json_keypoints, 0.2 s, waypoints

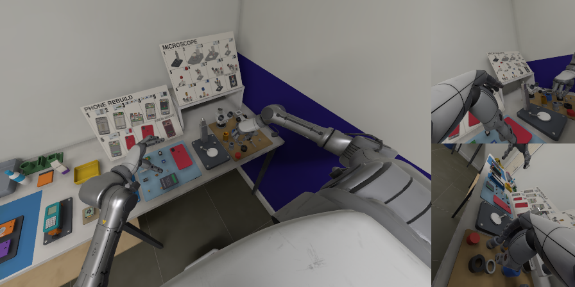R 560 -439 85, 23 1 -97, 40 91 10, 22, tips 15 31 134, 25 69 135, 7 70 135, -11 43 71. L 552 -32 222, 19 -65 -73, -80 33 -50, 104, tips 9 10 133, 25 -112 135, 7 -113 135, -11 -113 131. Base. Head -29 50. Camera 121 -40 741, 56 -31 -77, -49 -87 0
{"right": {"points": [532.0, -439.4, 201.6, 551.5, -457.9, 82.8, 568.1, -419.6, 87.0], "thumb": [15.4, 31.4, 134.1], "index": [25.5, 69.3, 135.1], "middle": [7.0, 69.8, 135.1], "ring": [-10.8, 43.4, 71.4]}, "left": {"points": [529.5, 46.9, 310.3, 503.0, -11.0, 191.3, 601.4, -52.3, 253.7], "thumb": [8.8, 9.9, 133.1], "index": [24.9, -112.5, 134.8], "middle": [6.5, -112.5, 135.3], "ring": [-11.4, -113.2, 131.3]}, "base": [0.0, 0.0, 0.000], "head": [-0.507, 0.873]}

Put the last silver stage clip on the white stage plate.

{"right": {"points": [544.5, -518.3, 188.9, 551.2, -532.1, 68.0, 566.4, -493.0, 71.7], "thumb": [15.4, 31.0, 134.8], "index": [25.5, 69.4, 135.2], "middle": [6.5, 69.9, 135.3], "ring": [-10.8, 43.4, 71.9]}, "left": {"points": [529.4, 47.6, 310.1, 502.8, -10.8, 191.3, 601.4, -51.8, 253.9]}, "base": [-0.1, 0.1, 0.000], "head": [-0.504, 0.873]}
